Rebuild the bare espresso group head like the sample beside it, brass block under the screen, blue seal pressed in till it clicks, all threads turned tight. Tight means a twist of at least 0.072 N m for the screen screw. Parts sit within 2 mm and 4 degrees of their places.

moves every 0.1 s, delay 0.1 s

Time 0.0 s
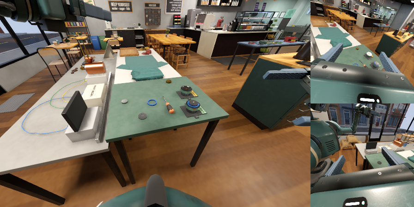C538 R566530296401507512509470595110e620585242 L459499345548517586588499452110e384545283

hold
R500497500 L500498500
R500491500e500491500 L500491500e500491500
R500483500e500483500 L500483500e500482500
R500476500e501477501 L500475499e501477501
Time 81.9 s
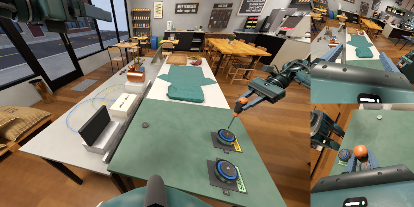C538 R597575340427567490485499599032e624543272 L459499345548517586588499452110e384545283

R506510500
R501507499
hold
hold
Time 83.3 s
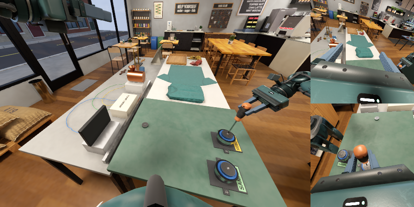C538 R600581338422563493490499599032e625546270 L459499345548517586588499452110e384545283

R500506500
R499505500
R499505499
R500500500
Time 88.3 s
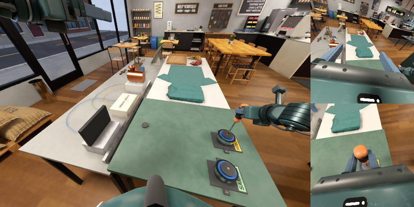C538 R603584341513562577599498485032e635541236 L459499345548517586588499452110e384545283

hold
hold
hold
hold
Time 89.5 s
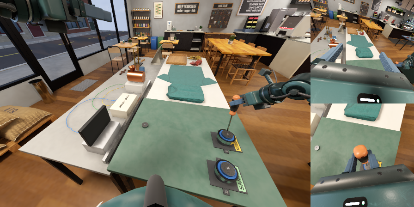C538 R595578350484578560596498528032e634543246 L459499345547517586588499452110e384545283

R464502513487470493500
R461504510488471492500
R458506506489471490500
R457508502490471489500e471496546
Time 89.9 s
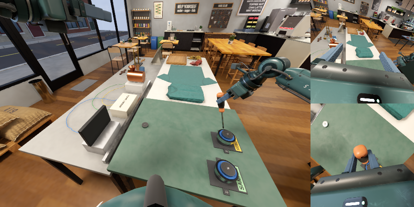C538 R580579356471590534575499567032e626546268 L459499345547517586588499452110e384545283

R457510498491471489500
R456513493492471488500
R456516488494471487500
R457517484495471486500
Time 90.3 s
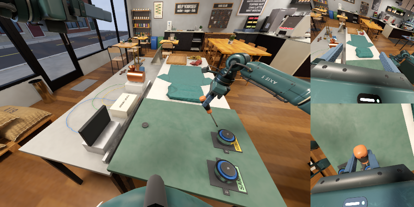C538 R561584354478597510540500592032e614545285 L459499345547517586588499452110e384545283

R461518480497471486500
R464520477498471486500
R469523473500471486500
R472524471501471486500
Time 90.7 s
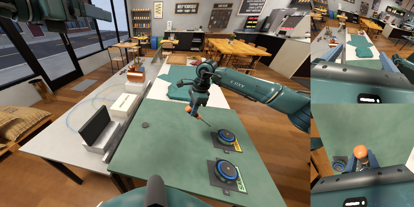C538 R545592346497600500498500600032e602546295 L459499345547517586588499452110e384545283

R479525469503471487500
R484527468504471487500
R490530467506471487500
R495531468507471488500
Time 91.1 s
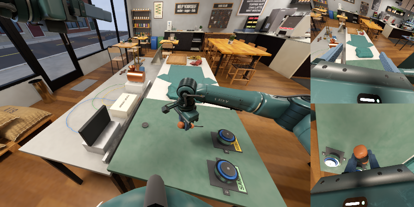C538 R536603333516598508456500590032e596549299 L459499345548517586588499452110e384545283

R501533469509471489500
R508534471510471490500
R513535474511472491500
R518536477512472492500
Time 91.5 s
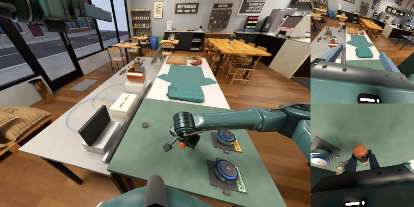C538 R538618320524592530422500563032e597553297 L459499345548517586588499452110e384545283

R520535482512474494500
R521532487511477496500
R516527492508483498500
R510524495505489499500
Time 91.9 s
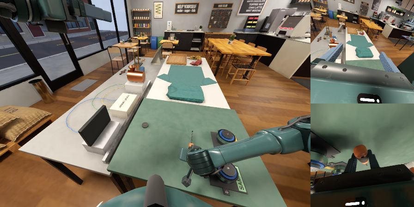C538 R546632313517584552405500531032e605558291 L459499345548517586588499452110e384545283

R503518499
R499513501
R498506501
hold
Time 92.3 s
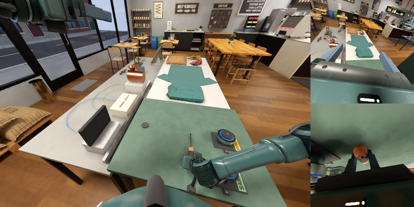C538 R547640312514582555403500525032e607562288 L459499345548517586588499452110e384545283

R501500500501500500500
hold
hold
R500500501500500500520
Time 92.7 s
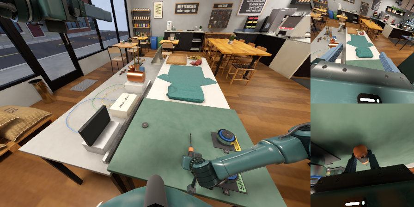C538 R548640312514582556403500524032e607562288 L459499345548517586588499452110e384545283

hold
hold
hold
R500499500500500499503
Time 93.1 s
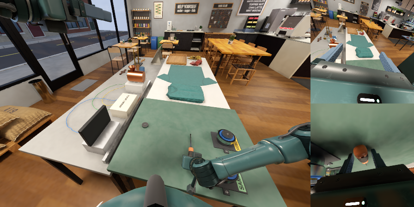C538 R548640312514582556403500524052e607562288 L459499345548517586588499452110e384545283

R500492500
R500482500500500500509
R501468500
R501458500500500500506e509475500
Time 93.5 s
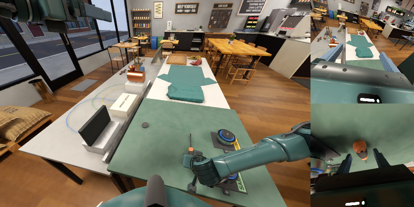C538 R548635312514582556403500524064e608560288 L459499345548517586588499452110e384545283

R500455500e507473501
R500458500
R501468500
R501478500
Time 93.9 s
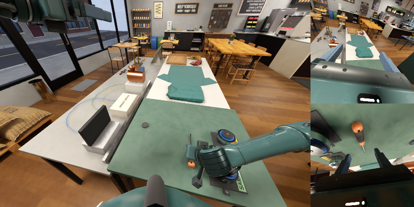C538 R548616312514582556403500525070e611550287 L459499345548517586588499452110e384545283

R500489500
hold
hold
hold
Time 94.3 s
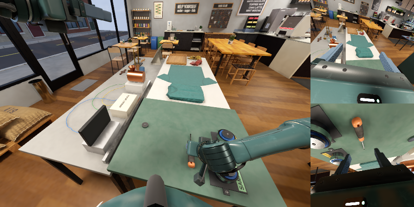C538 R548612312514582555403500525070e612547287 L459499345547517586588499452110e384545283

hold
hold
hold
hold
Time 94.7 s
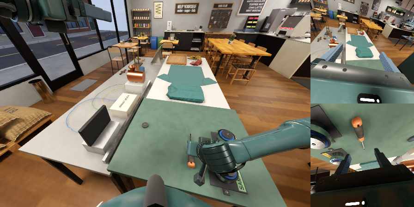C538 R548612312514582556403500525070e612547287 L459499345548517586588499452110e384545283

hold
hold
hold
hold
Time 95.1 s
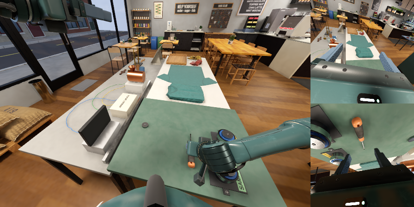C538 R548612312514582556403500525070e612547287 L459499345548517586588499452110e384545283

done
